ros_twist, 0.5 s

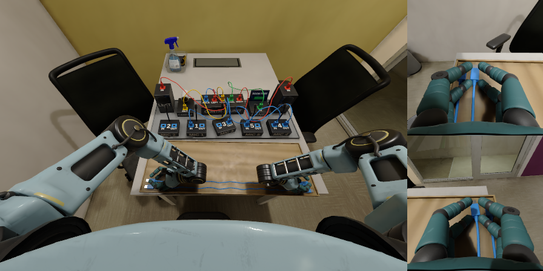R 290 -447 36, -3 -91 -42, -100 3 0, 8, tips 19 -12 131, 19 13 131, -19 13 131, -19 -13 131. L 304 220 35, 1 91 -42, 100 -1 0, 8, tips 19 12 131, 19 -12 131, -19 -13 131, -19 12 131. Base. Head 0 57. Camera 123 -2 688, 54 0 -84, 0 -100 0

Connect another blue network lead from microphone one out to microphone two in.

right_twist: {linear: {x: 0.000, y: 0.000, z: 0.000}, angular: {x: 0.00, y: 0.00, z: 0.00}}
right_gripper: {position: 0.000}
right_thumb: {thumb_x: 0.000, thumb_y: 0.009, thumb_z: -0.003}
right_index: {index_x: 0.000, index_y: -0.018, index_z: -0.006}
right_middle: {middle_x: 0.000, middle_y: -0.017, middle_z: -0.006}
right_ring: {ring_x: 0.000, ring_y: 0.014, ring_z: -0.005}
left_twist: {linear: {x: 0.000, y: 0.000, z: 0.000}, angular: {x: 0.00, y: 0.00, z: 0.00}}
left_gripper: {position: 0.000}
left_thumb: {thumb_x: 0.000, thumb_y: -0.011, thumb_z: -0.004}
left_index: {index_x: 0.000, index_y: 0.019, index_z: -0.005}
left_middle: {middle_x: 0.000, middle_y: 0.016, middle_z: -0.006}
left_ring: {ring_x: 0.000, ring_y: -0.017, ring_z: -0.007}
cmd_vel: {linear: {x: 0.000, y: 0.000}, angular: {z: 0.000}}
head: {pan: 0.00, tilt: 0.00}
